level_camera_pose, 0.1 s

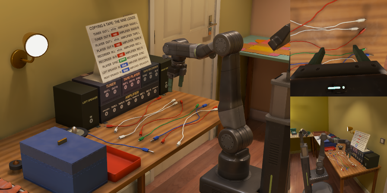R 153 802 2255, -8 99 7, 62 0 79, 84. Base. Camera 1738, 0 35 94, 100 1 0
R538700814492599507562500579084 B500500500

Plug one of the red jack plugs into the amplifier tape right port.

R529698805482597514562500579055
